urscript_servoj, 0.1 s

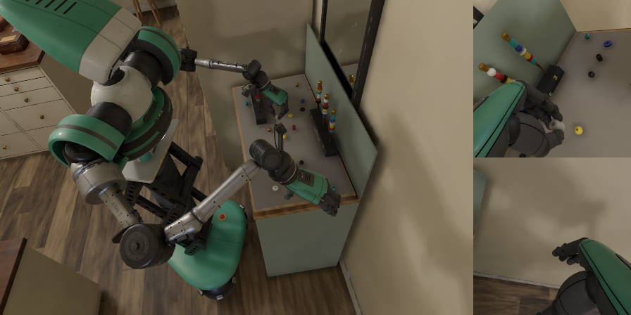R joints 70 41 -57 95 -131 83 -136, 578 -173 1158, 0 0 -100, 100 0 0, 96, tips 15 -12 123, 21 106 124, 4 106 125, -13 107 122, -28 104 102. L joints -14 51 4 119 46 -61 8, 410 319 963, 0 0 -100, -97 23 0, 7, tips 15 -33 124, 24 -56 125, 6 -53 125, -10 -40 63, -21 -39 56. Torso joints 393. Base. Camera 580 -575 1865, -25 57 -78, 96 23 -14
servoj([1.2235, 0.7231, -0.9959, 1.6625, -2.2796, 1.4510, -2.3773]) # right
rq_move(0) # right
set_thumb([0.015, -0.012, 0.123]) # right
set_index([0.021, 0.106, 0.124]) # right
set_middle([0.004, 0.106, 0.125]) # right
set_ring([-0.013, 0.107, 0.122]) # right
set_little([-0.028, 0.104, 0.102]) # right
servoj([-0.2424, 0.8843, 0.0769, 2.0856, 0.8045, -1.0595, 0.1349]) # left
rq_move(237) # left
set_thumb([0.015, -0.033, 0.124]) # left
set_index([0.024, -0.056, 0.125]) # left
set_middle([0.006, -0.053, 0.125]) # left
set_ring([-0.010, -0.040, 0.063]) # left
set_little([-0.021, -0.039, 0.056]) # left
set_torso([0.393])
set_base([0.000, 0.000, 0.0000])

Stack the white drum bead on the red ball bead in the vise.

servoj([1.2238, 0.7232, -0.9961, 1.6636, -2.2802, 1.4519, -2.3765]) # right
servoj([-0.2778, 0.9405, 0.2313, 2.0940, 0.9190, -1.1202, 0.1207]) # left
rq_move(255) # left
set_thumb([0.017, -0.047, 0.120]) # left
set_index([0.022, -0.048, 0.122]) # left
set_middle([0.006, -0.046, 0.122]) # left
set_ring([-0.010, -0.041, 0.060]) # left
set_little([-0.021, -0.040, 0.054]) # left
set_base([0.000, 0.000, -0.0002])
